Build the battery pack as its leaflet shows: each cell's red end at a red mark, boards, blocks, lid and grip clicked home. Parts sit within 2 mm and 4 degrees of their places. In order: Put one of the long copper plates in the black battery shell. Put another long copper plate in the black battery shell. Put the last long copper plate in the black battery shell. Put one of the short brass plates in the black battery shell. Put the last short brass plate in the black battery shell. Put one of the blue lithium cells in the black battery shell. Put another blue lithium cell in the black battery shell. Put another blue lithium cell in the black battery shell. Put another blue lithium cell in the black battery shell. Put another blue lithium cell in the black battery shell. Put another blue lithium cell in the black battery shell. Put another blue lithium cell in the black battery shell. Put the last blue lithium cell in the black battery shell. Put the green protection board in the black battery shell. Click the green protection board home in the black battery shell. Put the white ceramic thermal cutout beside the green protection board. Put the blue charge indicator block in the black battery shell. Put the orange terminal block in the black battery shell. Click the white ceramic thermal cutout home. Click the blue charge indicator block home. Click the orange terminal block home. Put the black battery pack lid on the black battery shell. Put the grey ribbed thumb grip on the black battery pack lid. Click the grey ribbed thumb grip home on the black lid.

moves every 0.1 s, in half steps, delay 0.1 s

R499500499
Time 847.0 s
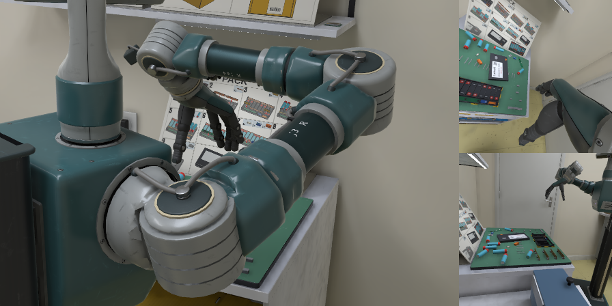C520 R495598529501600500569499573096t515488623i521606624m504606625r487607622l472604602e548553468

hold
Ri501500500r500489501l500498501
Ri502500500m501500500r500458494l502476507
Rm502500500r502436467l506446496
Rm502500500r503448447l507439468
Ri501500500r502476456l504462454
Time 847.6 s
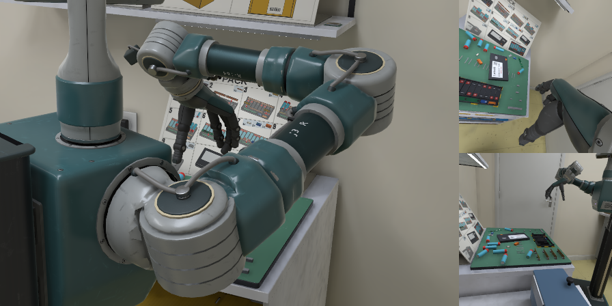C520 R495598529501600500568499573096t515488623i523605624m505606625r488563614l474578609e548553468

Rl502488463
Rl500500483
Ri500498501r500501495l501500494
R497496500t500506501i500491501m500494500
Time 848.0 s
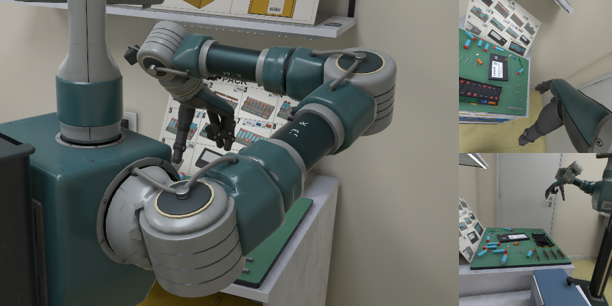C520 R495598529501600500569499573096t515488623i524605624m506606625r490539570l478539562e548553468

R496492499t500511501i500486501m500488500e498486496
Rt500511501i500488500m500488500e497482495
Rt500513500i500490499m500488500
Rt500513500i500489500m500488500
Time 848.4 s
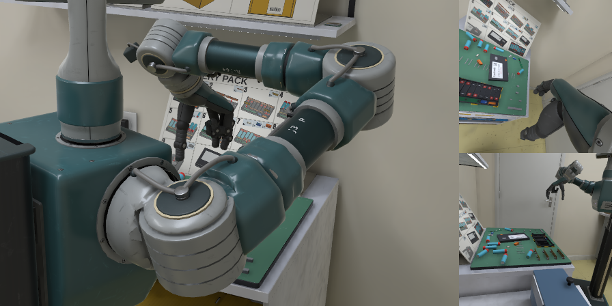C520 R495597529501600500568499573082t515498624i524592626m506596625r490540566l479539559e548551467

R500498500t500513500i500488500m500488500
Rt500513500i500487500m500488500
Rt500511500i500488500m500488500
Rt500510500i500488500m500488500
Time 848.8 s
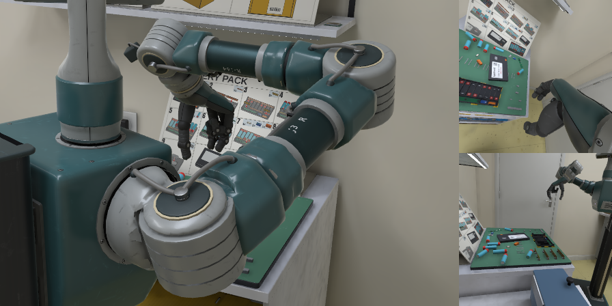C520 R495597529501600500569500573052t515513624i524578625m506581625r490540566l479539559e548550467

R496502499t500509500i500489500m500488500
Rt500509500i500495500m500489500e501496501
Rt500509500i500496500m500495500e503490503
R499500499t500503500m500496500e504488504
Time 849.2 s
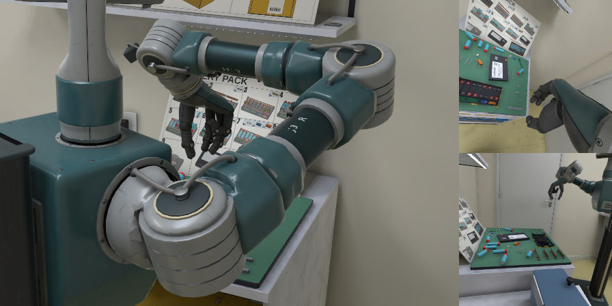C520 R495598529501600500568499573026t515524624i524565625m506567626r490540566l479539559e548550467

Rt500504500e504488504
R499502499t500505499i500497499m500496499r500500499e503486505
Rt500502500i500499500m500499500r501500500e503484505
Rr501500500e503482505
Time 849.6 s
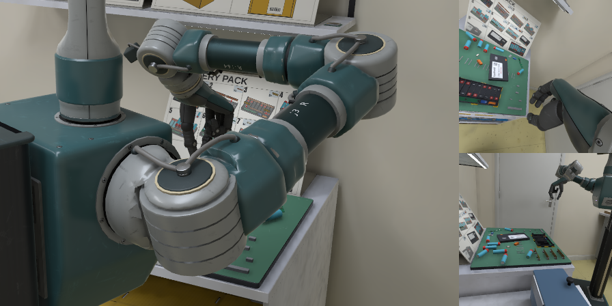C520 R495598529501600500568500573017t515530624i524563625m506562625r490540566l479539559e548547468

Ri500501500m500501500r500500501e503482505
Rr499500500e503480505
Re500482506
Re500484506
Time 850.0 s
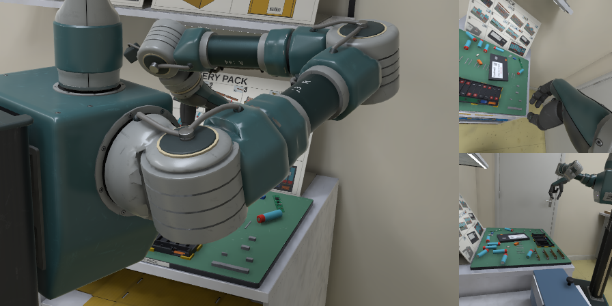C520 R495598529501600500568500573017t515531624i524562625m506562625r490540566l479539559e549542469

Re500482506
Re500480506
R497498497e500484506
Re500486503
